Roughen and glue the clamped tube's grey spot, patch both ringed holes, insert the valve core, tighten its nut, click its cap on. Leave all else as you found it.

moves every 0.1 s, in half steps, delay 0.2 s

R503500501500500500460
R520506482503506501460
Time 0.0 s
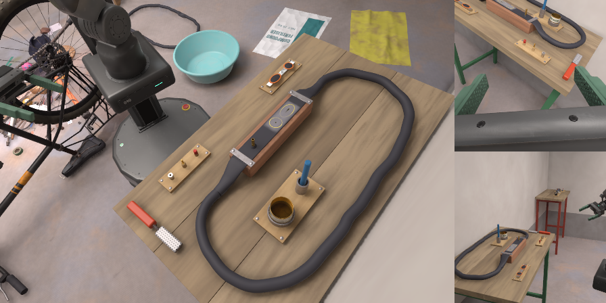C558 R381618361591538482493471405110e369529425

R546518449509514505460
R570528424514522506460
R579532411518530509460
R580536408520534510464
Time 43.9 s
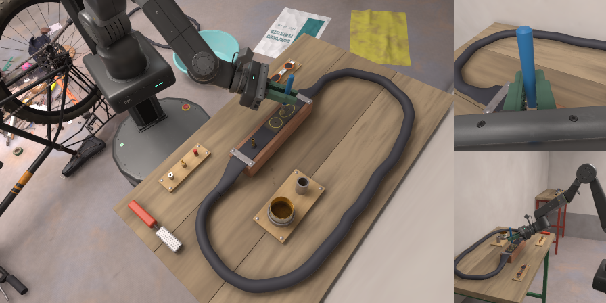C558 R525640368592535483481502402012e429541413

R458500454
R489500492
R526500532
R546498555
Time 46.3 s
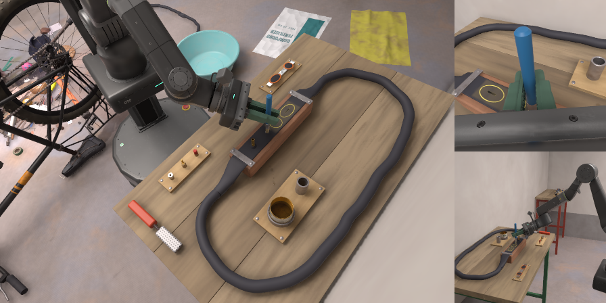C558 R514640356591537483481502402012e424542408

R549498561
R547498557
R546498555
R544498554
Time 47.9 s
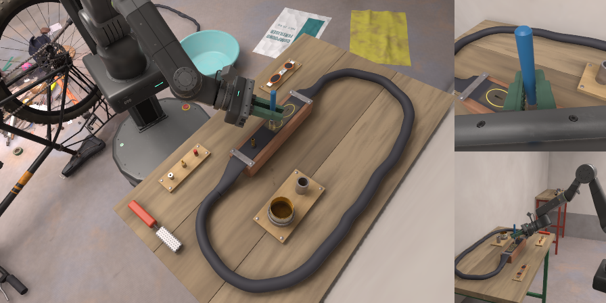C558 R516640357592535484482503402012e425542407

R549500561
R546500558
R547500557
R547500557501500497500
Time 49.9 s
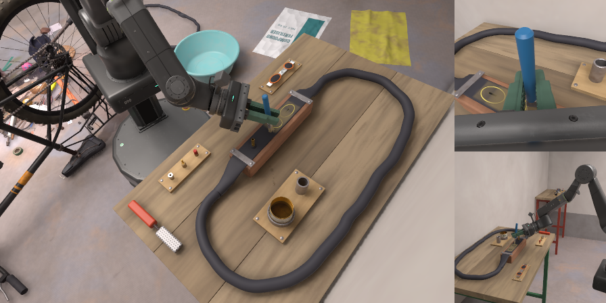C558 R514641356593532484482503402012e424543406

R546500558503500501500
R546500555502500504500
R546500555
R546500555501500502500
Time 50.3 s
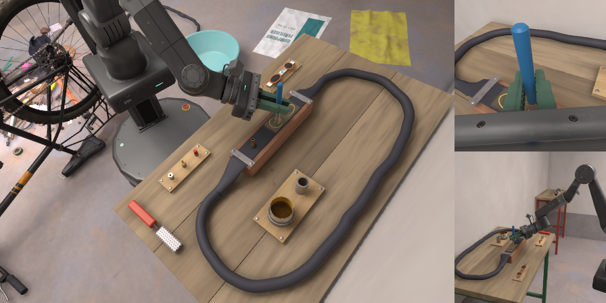C558 R522641365593534484482503402013e428543410

R539500550
R513500518
R480500481
R463500460
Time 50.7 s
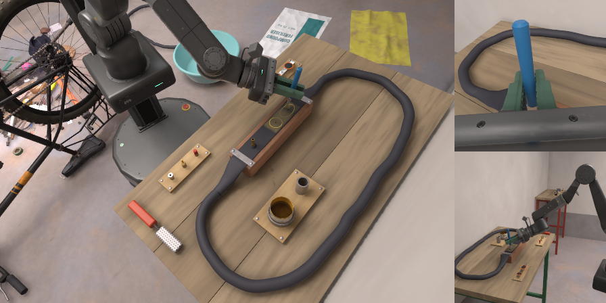C558 R532641376592536484482503402013e433542416

R463500460
R490500489
R518500518
R533500537
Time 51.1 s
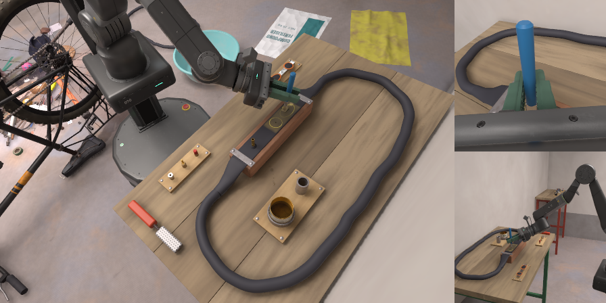C558 R527641371592535485482505402012e431542413

R529500537
R500500504
R470500470
R451500448
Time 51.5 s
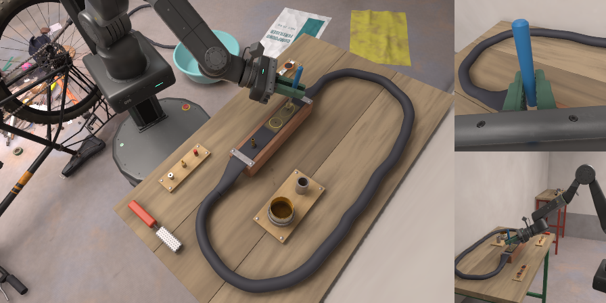C558 R532641376592536484482503402012e433542416

R448500443
R450500442
R450502442
R449502445
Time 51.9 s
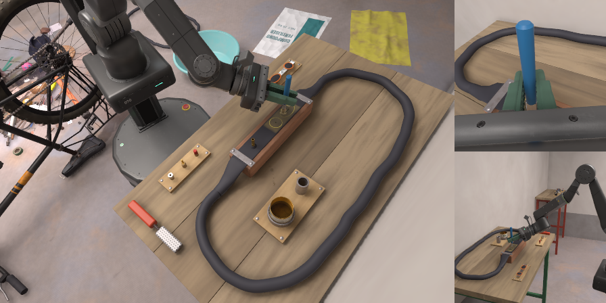C558 R525641369592535485483504402013e430542412

R453502447
R468502466499500503500
R487500486
hold
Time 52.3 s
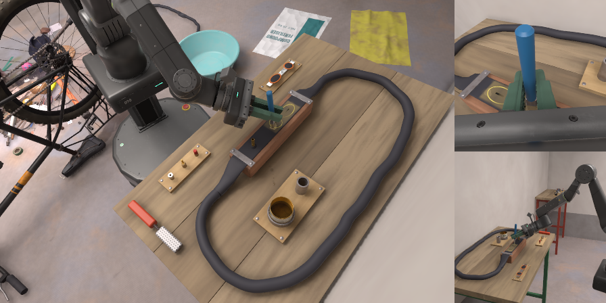C558 R515641358592535485482504402013e425543407

hold
R498484496
R501468493
R512458474499500503500
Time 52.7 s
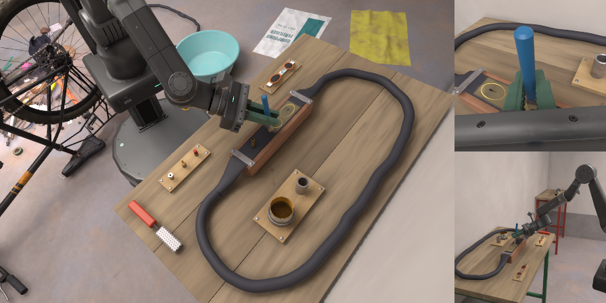C558 R514641356592536485483505402012e424543406

R523462451498500505500
R533472431498500505500
R538484422499500507500
R541494418498500510500
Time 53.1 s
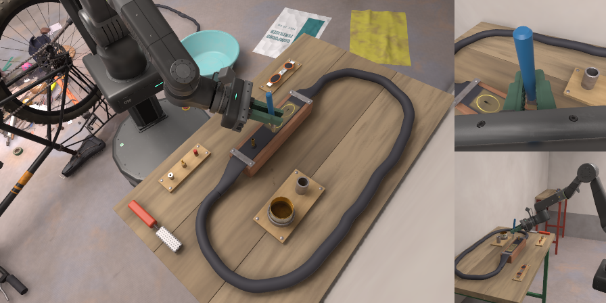C558 R516635350591538485483503402012e424542408

R541500418498500510500
R539508419497500508500
R535516425498500505500
R525526446498502505500
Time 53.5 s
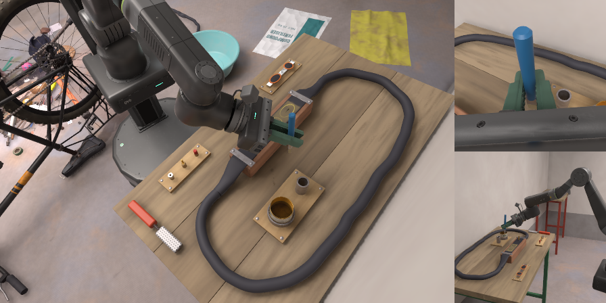C558 R525633332589544486483501401012e430548402

R514528469
R506518488
R501506497
hold
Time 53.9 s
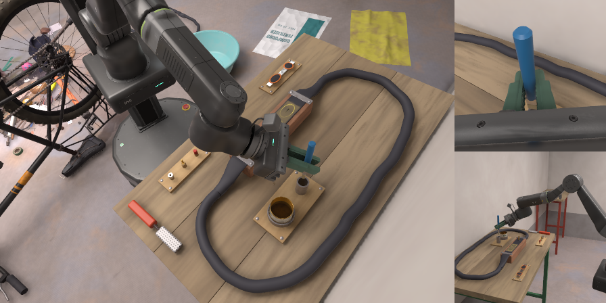C558 R531638320587547485483500401012e436557394

hold
R496506502
R496516500
R496526500
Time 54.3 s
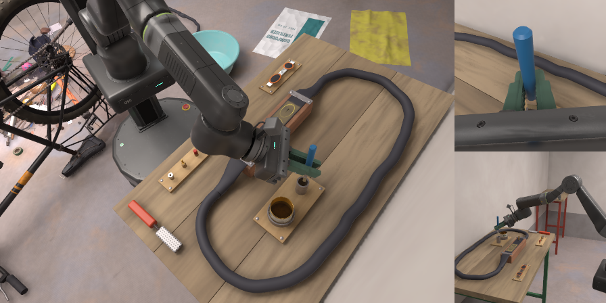C558 R531639319587547485483500402012e437558394

R498532501
R499538503
R499540503
R498532501
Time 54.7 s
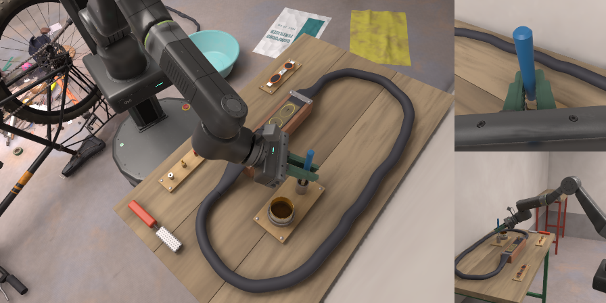C558 R531644319587547485483500402012e437560392

R498522501
R498510501
hold
hold
